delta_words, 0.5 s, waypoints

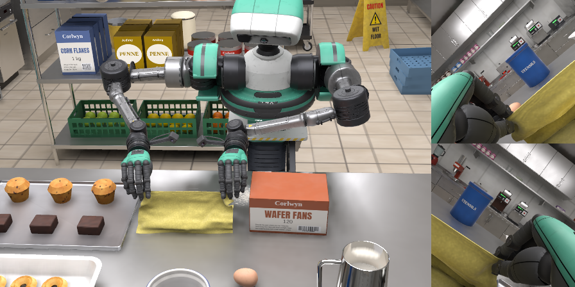R -215 779 1149, 8 74 -67, 5 -67 -74, 0, tips 15 42 126, 22 52 126, 4 49 126, -13 47 121, -28 49 109. L 0 780 1138, -4 73 -68, 15 67 72, 0, tips 15 -40 125, 22 -51 126, 4 -50 125, -13 -47 122, -27 -49 109. Camera 872, -2 48 88, 100 4 0

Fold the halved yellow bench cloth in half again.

R right 4 down 29 away 29 tipnear 5 tipright 1t501516495i498490497m501495497l500501500 L right 2 down 30 away 30 tipnear 5 tipleft 1t502484495i498509497m501502499r500499500l500500500
